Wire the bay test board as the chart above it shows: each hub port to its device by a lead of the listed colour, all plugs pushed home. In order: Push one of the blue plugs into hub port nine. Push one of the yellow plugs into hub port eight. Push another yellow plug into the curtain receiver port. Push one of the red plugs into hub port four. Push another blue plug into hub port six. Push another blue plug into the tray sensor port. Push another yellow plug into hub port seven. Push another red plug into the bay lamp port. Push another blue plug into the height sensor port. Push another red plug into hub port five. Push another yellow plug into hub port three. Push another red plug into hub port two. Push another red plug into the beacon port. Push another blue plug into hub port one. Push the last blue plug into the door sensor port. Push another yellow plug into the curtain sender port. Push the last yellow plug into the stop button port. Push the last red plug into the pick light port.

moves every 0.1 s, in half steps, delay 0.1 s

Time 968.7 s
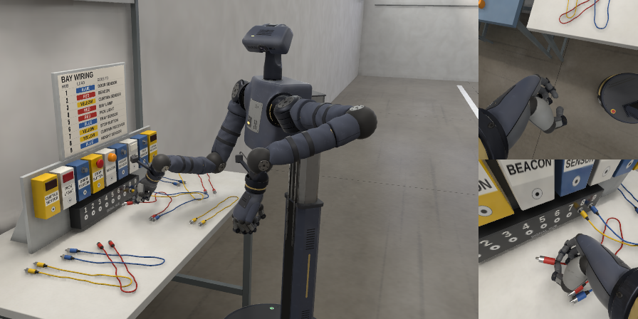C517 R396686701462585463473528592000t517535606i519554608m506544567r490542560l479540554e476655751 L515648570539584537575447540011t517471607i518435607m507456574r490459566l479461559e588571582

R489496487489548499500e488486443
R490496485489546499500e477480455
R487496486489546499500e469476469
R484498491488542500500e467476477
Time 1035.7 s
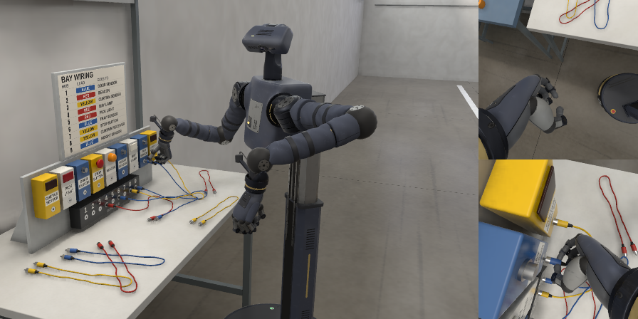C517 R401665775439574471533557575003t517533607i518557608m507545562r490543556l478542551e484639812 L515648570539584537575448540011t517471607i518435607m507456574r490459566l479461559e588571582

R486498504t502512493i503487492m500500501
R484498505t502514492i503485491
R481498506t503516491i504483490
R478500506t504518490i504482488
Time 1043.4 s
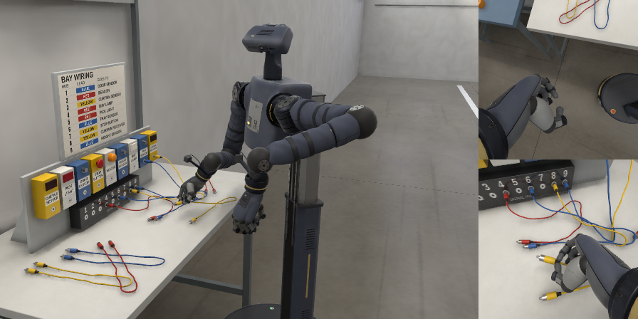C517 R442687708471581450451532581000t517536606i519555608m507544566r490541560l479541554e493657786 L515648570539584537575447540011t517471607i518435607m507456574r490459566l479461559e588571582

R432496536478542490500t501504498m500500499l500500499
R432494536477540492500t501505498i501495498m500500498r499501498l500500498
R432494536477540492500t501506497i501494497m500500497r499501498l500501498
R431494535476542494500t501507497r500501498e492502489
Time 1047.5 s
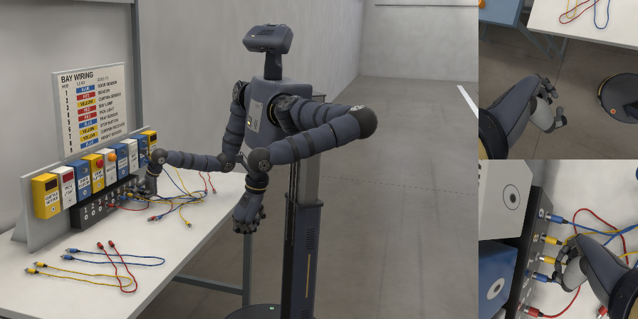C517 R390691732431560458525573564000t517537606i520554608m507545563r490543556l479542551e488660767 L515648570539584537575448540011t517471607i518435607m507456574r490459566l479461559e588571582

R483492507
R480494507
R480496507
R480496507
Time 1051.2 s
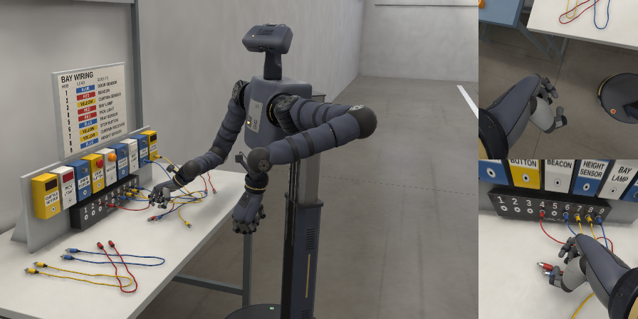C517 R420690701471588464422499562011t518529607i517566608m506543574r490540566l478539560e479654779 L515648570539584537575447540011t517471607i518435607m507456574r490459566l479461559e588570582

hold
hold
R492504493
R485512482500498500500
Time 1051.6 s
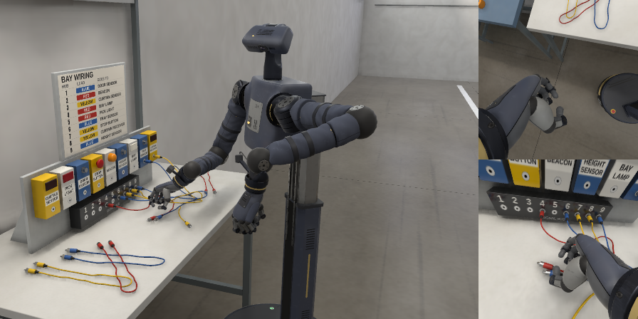C517 R419690701471588464422500562011t518529607i517566608m506543574r490540566l478539560e479654779 L515648570539584537575447540011t517471607i518435607m507456574r490459566l479461559e588570582

R476522469
R469530460
R472534464500498500500
R481534476e488500475
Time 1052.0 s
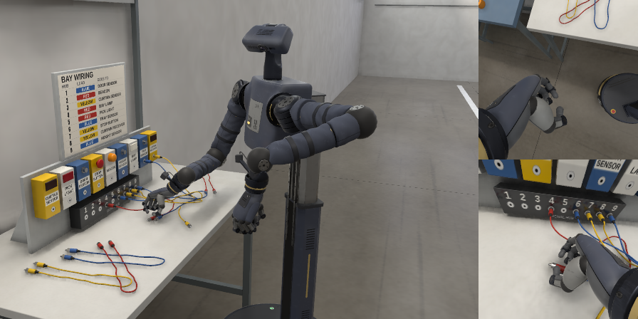C517 R414695694471588463421500561011t518529607i517566608m506543574r490540566l478539560e477655772 L515648570539584537575447540011t517471607i518435607m507456574r490459566l479461559e588570582

R491528491e492498489
R500520500
R505510507
R510510510
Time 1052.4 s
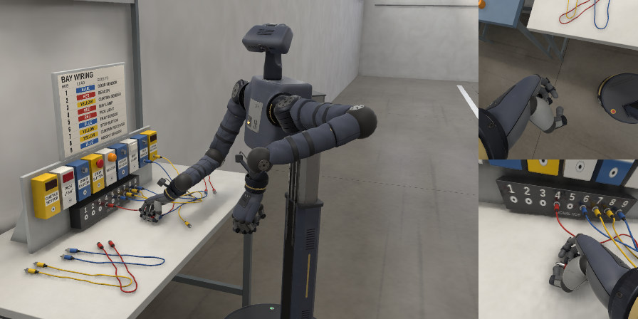C517 R412700692471588463421499561011t518529607i517566608m506543574r490540565l478539559e476655769 L515648570539584537575448540011t517471607i518435607m507456574r490459566l479461559e588570582

R510508515
R514506517
R516506520
R516506520
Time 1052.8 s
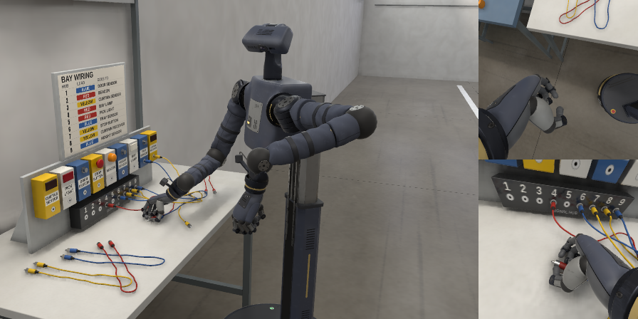C517 R414701694471588463420500561011t518529607i517566608m506543574r490540566l478539559e477655771 L515648570539584537575447540011t517471607i518435607m507456574r490459566l479461559e588570582

R512506516t499501499m500501501
R509504509
hold
R503504504i500499500m500500501
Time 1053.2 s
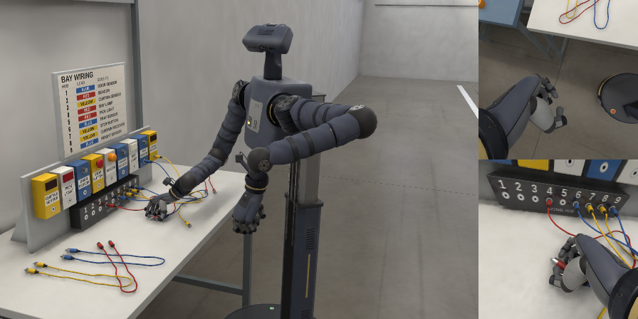C517 R416701697471588463421500561011t518529606i517566608m506544574r490540566l478539559e479655774 L515648570539584537575447540011t517471607i518435607m507456574r490459566l479461559e588570582

Rt499500500i501495500
Rt499499500m500499500
Ri500495500
Ri500495500
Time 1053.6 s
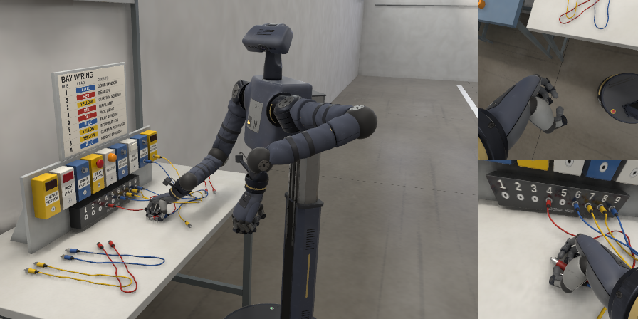C517 R416701697471588463421499561009t518528606i518561608m506544574r490540566l478539559e479655775 L515648570539584537575447540011t517471607i518435607m507456574r490459566l479461559e588570582

Ri500495500
Ri501495500
Ri501495500
Rt500502500i500499499
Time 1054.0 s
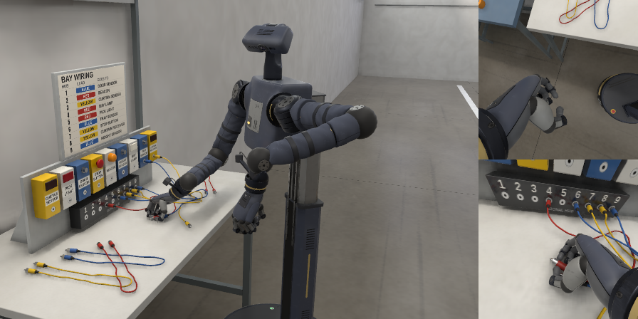C517 R416701697471588463421500561007t518528606i519556608m506543574r490540566l478539559e479655775 L515648570539584537575447540011t517471607i518435607m507456574r490459566l479461559e588570582

Rt500505499i500498498m500500498r500500498l501500499
Rt500504499l500500498
Rt500500499i501498500m500500499r500500499l500500499
R499502502t499496501i500500501m500499501r500500501l500500501
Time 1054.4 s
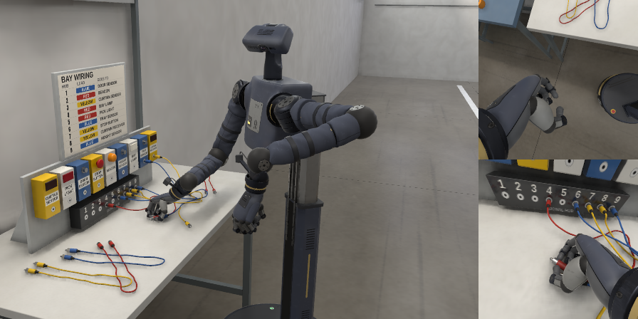C517 R416701697471588463421500561005t518530606i519557608m506544573r490540564l478539558e479655775 L515648570539584537575448540011t517471607i518435607m507456574r490459566l479461559e588570582

Rt499495500i500501500r500500502
Rt499495500i500503500m500500501l500500501
Ri500503500
Ri500503500
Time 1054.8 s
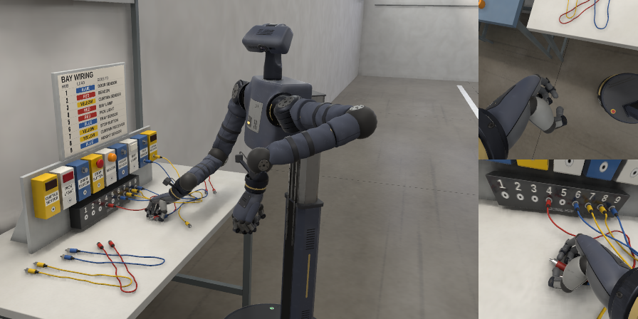C517 R416701697471588463421500561011t518524606i519558608m506543574r490540566l478539559e479655775 L515648570539584537575447540011t517471607i518435607m507456574r490459566l479461559e588570582

Rt499498500
hold
Ri499501501
R502500501
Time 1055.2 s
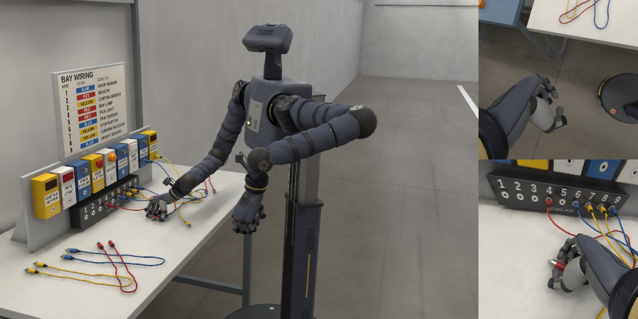C517 R416701697471588463421500561013t518523606i519560608m506543574r490540566l478539559e479655775 L515648570539584537575447540011t517471607i518435607m507456574r490459566l479461559e588570582

R504498502500504500500t498499501
R507496504500510500500t499499501
R516490504500520500500
R521488503500528500500t500501500
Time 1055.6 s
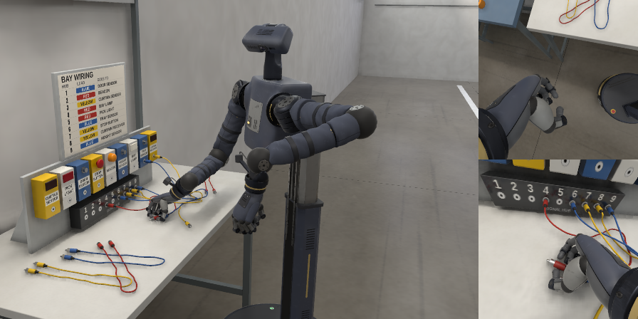C517 R418700698469588466426500567015t517522607i518561609m506543574r490540566l478539559e481657773 L515648570539584537575447540011t517471607i518435607m507456574r490459566l479461559e588570582

R519494503500526500500i500499500
R512502502500518500500i500502499e506506481
R506510501500510500500t500501499i500503499
R502514501t500501500
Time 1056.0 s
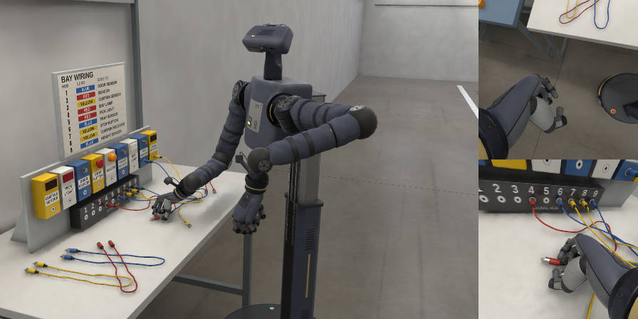C517 R421700698464588470436500577014t517523606i518561608m506543574r490540566l478539559e484658769 L515648570539584537575447540011t517471607i518435607m507456574r490459566l479461559e588571582

R499512502
R502510501
Rt500505500i500495500l501500500
hold
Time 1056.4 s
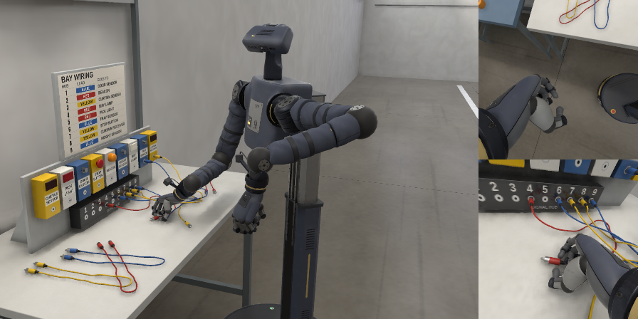C517 R421701699464589471436500577013t518525607i518562608m506543574r490540564l478539559e484658768 L515648570539584537575448540011t517471607i518435607m507456574r490459566l479461559e588571582

Rt500505500i500495500
Rt500504500i501495500
Rt500504500i501495500
Rt499501499i500499499
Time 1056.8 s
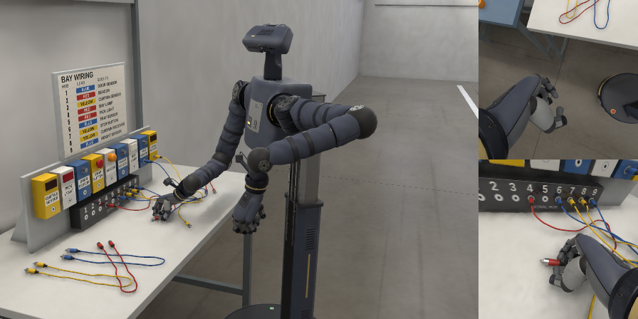C517 R421701699464589471436500577005t518530607i519557608m506543574r491540564l479539559e484658768 L515648570539584537575448540011t517471607i518435607m507456574r490459566l479461559e588571582

Rt499502498i500498498r500500501
Rt500505497i501496497m500500497r499501499l500500498
Rt500506497i501494497r500500497
Rt500504498m500500497r500500497l501500497
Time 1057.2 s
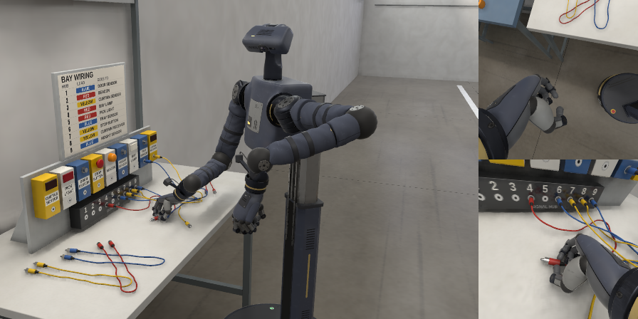C517 R421701699464589471436500577003t519532606i519557608m506543572r490541562l479539558e484658768 L515648570539584537575447540011t517471607i518435607m507456574r490459566l479461559e588571582

Rt499505498i501493497m500500497r500500497
Rm500500497l501501498
Rm500500497r500501497l500500498
hold
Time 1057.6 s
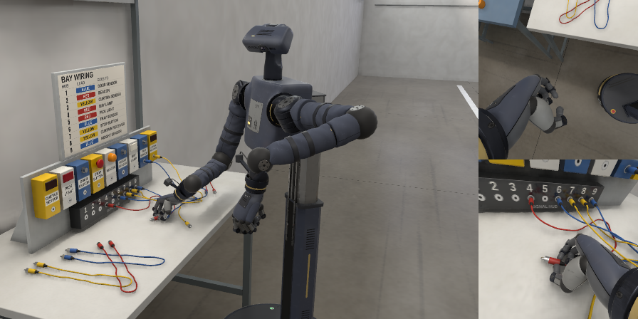C517 R421701698464588470436500577003t519533607i519557608m507544567r490541558l479540554e484658768 L515648570539584537575448540011t517471607i518435607m507456574r490459566l479461559e588571582

Rm500500497l500500498
Rt499509495i502488494r499501499
R499504502t500516490i504482489m500501498l500501499
R499496502t501518488i505480487m500501498r499501499l500501499
R500486500r500501499l500501499
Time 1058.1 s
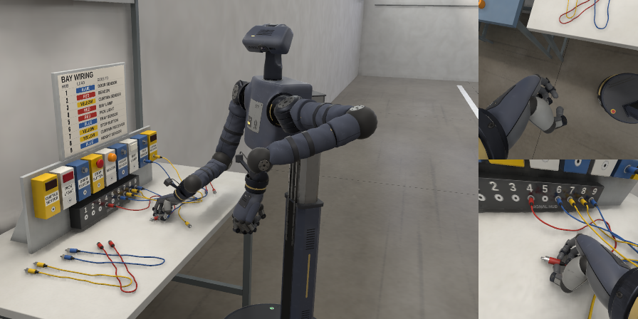C517 R421701698464588470436500577002t519533607i519557608m507544565r490542557l479540553e484658768 L515648570539584537575448540011t517471607i518435607m507456574r490459566l479461559e588571582

R499470502t500517490i504482488l500501498
R497452505498502499500t499512493i503486491m500501498r500501499
R492446511493508496500t499507495i502490494r500501499
R486452522483516493500l500501499e493496510
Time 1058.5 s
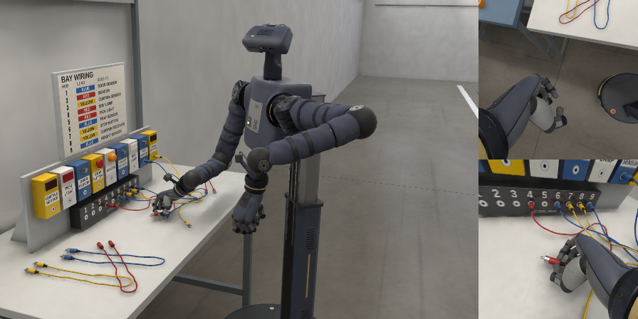C517 R421695699464588470437500577003t519533607i519557608m507545563r490543556l478541551e483658768 L515648570539584537575447540011t517471607i518435607m507456574r490459566l479461559e588571582

R477462533477524492500e497496514
R472470544472532489500m500500501e504498514
R471474548470536488500l501500500
R472474551469536490500
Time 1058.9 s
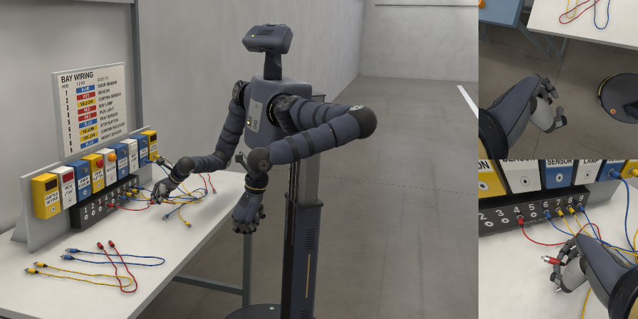C517 R415685707463585461455521587003t519533607i518557608m507546562r490543555l478542550e484658771 L515648570539584537575447540011t517471607i518435607m507456574r490459566l479461559e588570582

R473472554468536492500
R476470557469538494500t499508495i502488494
R478468561469540494500t499507495i502489494e512502511
R481468565472540494500t500509494i503488493
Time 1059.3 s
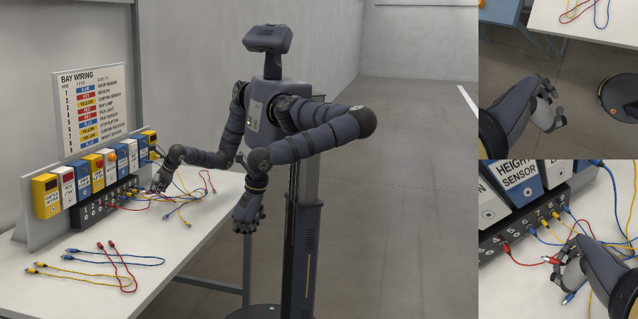C517 R410679717457577453478541589003t519533607i518557608m507546563r490544555l478542550e487658773 L515648570539584537575447540011t517471607i518435607m507456574r490459566l479461559e588570582

R484464571472540494500t500511493i503486491
R490460577473540495500t500513492i504484490
R494458579473540495500t500515490i504482488e509502505
R498456579475540496500t500517489i504481487e504500505
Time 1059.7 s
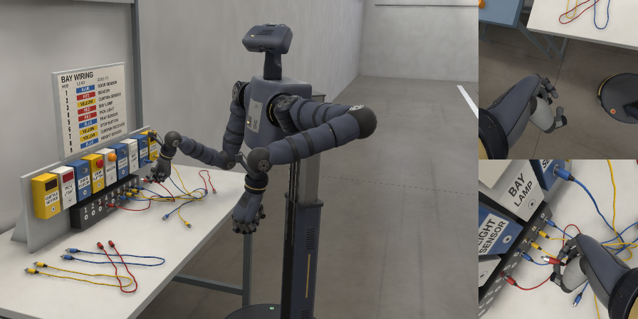C517 R406671732446569452506560580003t519533607i518557608m507546563r490544555l478542550e490659774 L515648570539584537575447540011t517471607i518435607m507456574r490459566l479461559e588571582

R495464572480534496500t501518488i505480486
R486478559484526496500
R477492542490516497500t500516489i504481487
R470504527t499512493i503485491m500500499
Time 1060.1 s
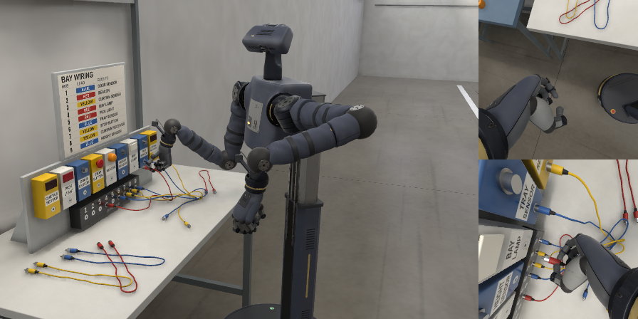C517 R404663748437564456527572564003t519533607i518557608m507546563r490544555l478542550e490659775 L515648570539584537575448540011t517471607i518435607m507456574r490459566l479461559e588571582

R471510516500502500500t499507495i502489494
R479510509
R488504505
hold
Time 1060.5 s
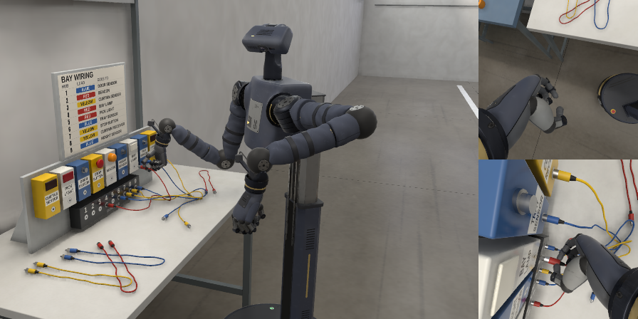C517 R399665752436563457530573562003t518533607i518557608m507546562r490544555l478542550e487658775 L515648570539584537575447540011t517471607i518435607m507456574r490459566l479461559e588571582

R500500500
hold
hold
hold
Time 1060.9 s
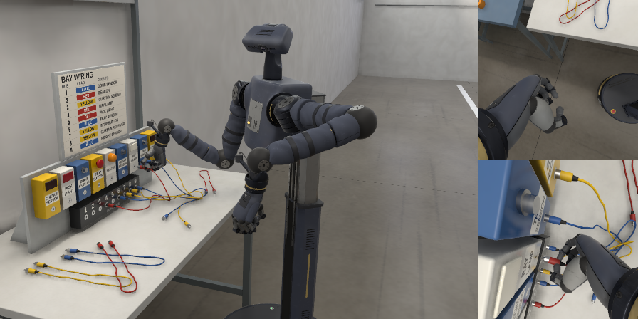C517 R398665752436563457530573562003t518533607i518557608m507546562r490544555l478542550e487658775 L515648570539584537575447540011t517471607i518435607m507456574r490459566l479461559e588571582

R497500501498496499500
R494500503497490496500
R490500506498490495500
R488500505497494496500
R486500504
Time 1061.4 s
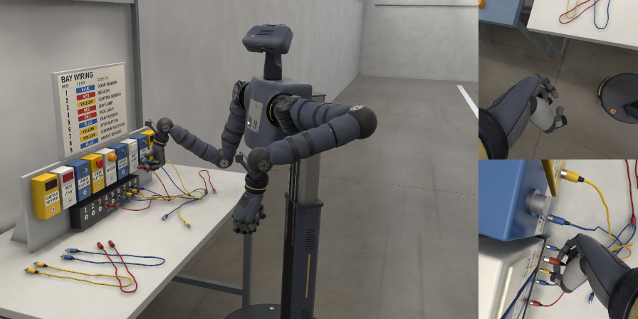C517 R397665753440564452528573563003t518533607i518557608m507546562r490544555l478542550e484657776 L515648570539584537575447540011t517471607i518435607m507456574r490459566l479461559e588571582

R488498505
R489498503
R488498505t500508495i503488493m500500501
R485500506t500510494i503486492
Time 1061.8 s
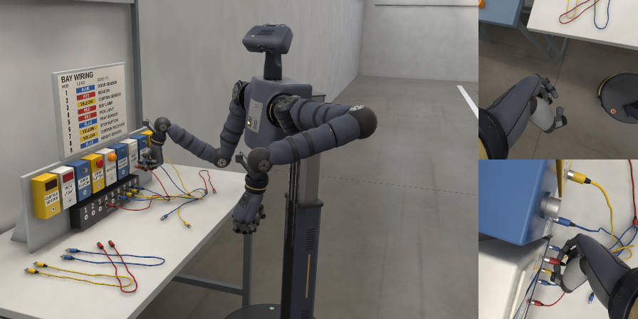C517 R395665753440564452528573562003t518533607i518557608m507546562r490544555l478542550e482656776 L515648570539584537575448540011t517471607i518435607m507456574r490459566l479461559e588571582

R485500508t500512493i503485490e488494509
R483498507t502514492i504483489
R480500507500500500500t502516490i504481487
R481500506t503518489i504480485
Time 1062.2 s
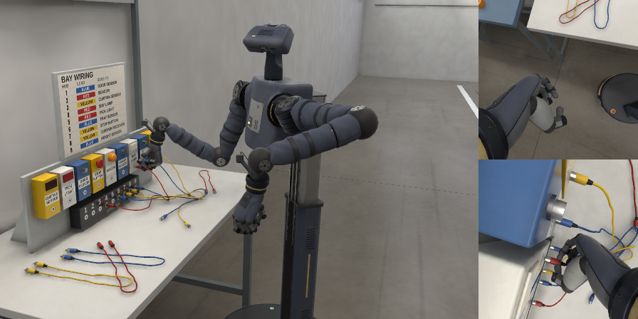C517 R393665754440564452528573562003t517534606i518557608m507546563r490544555l478542550e481656777 L515648570539584537575448540011t517471607i518435607m507456574r490459566l479461559e588571582

R484500505
hold
Rt503517490i504480486
hold
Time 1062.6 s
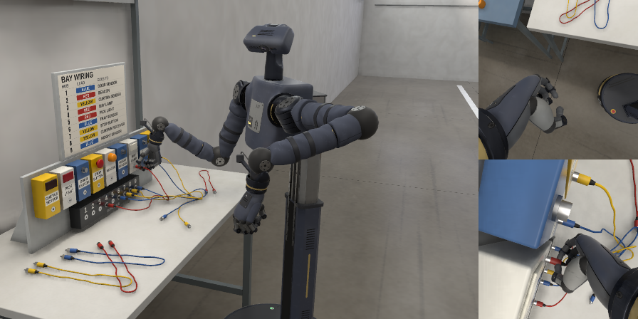C517 R393665754441564452528573562002t516534606i519557608m507546563r490544555l478542550e480656777 L515648570539584537575448540011t517471607i518435607m507456574r490459566l479461559e588571582

hold
R488500505t502509496i502489494
R491500504t501500500i500499500
R496500503t500498500i500501500
R500500500t500497500i500502500
R505500498t500496499i500503499
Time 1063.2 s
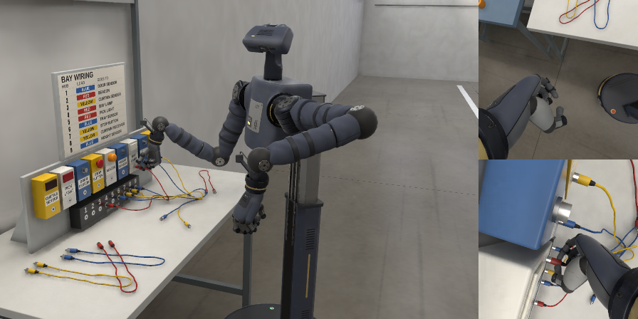C517 R392665754440564452528573562006t516532606i518559609m507546563r490544555l478542550e481656777 L515648570539584537575447540011t517471607i518435607m507456574r490459566l479461559e588571582

R509498496t500494501i499507499m500499503r500499502l500499501
R517488493t501497500m500499506r500497504l501498505
R524478490500498500500t501500500i499503500m500500506r500498504l500498504
R536472481502492501500m500500506r500498504l501498505
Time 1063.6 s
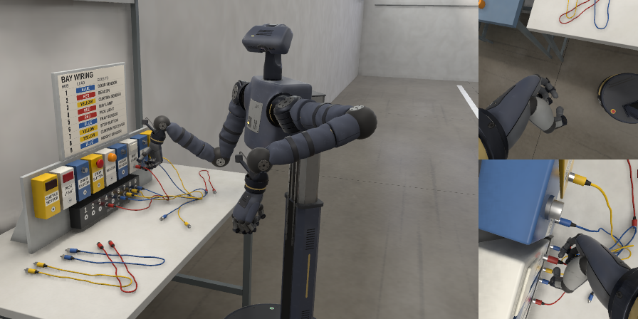C517 R396662753441564451528573563013t517528606i517566608m507545568r490541559l478540554e482656776 L515648570539584537575447540011t517471607i518435607m507456574r490459566l479461559e588571582

R549468469504484500500m500499505r500499506l500499504
R559472455510470503500t501501500m500499504l501500504e515500519
R563482443513458505500r500501503l500500502e513492543
R560498439518448505500r500500502l500500501e511490547
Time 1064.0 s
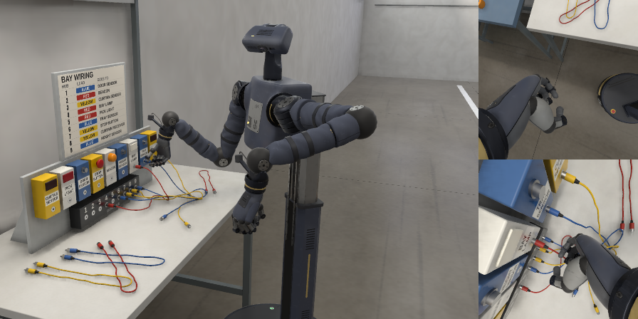C517 R408657743450566445512569572011t517529606i517565608m507544573r490540565l479539559e485656781 L515648570539584537575447540011t517471607i518435607m507456574r490459566l479461559e588571582

R552512442519444506500l500500501e511490538
R545526447521444507500e510492535
R537536452525444509500e509490534
R532546454526446512500e509488534
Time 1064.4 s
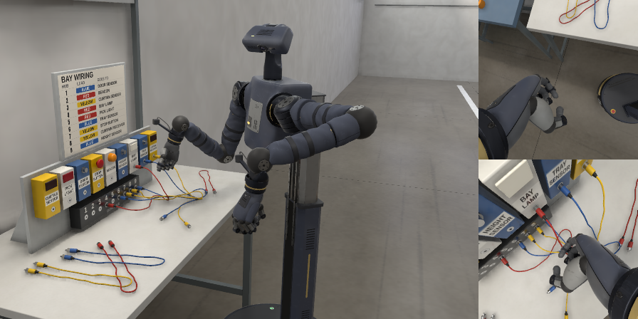C517 R419662731471574440476555580010t518529606i517565608m507544574r490540566l478539560e487654789 L515648570539584537575447540011t517471607i518435607m507456574r490459566l479461559e588571582

R528554456526448514500
R526558457525448516500
R524554456525448521500
R520546459524448522500
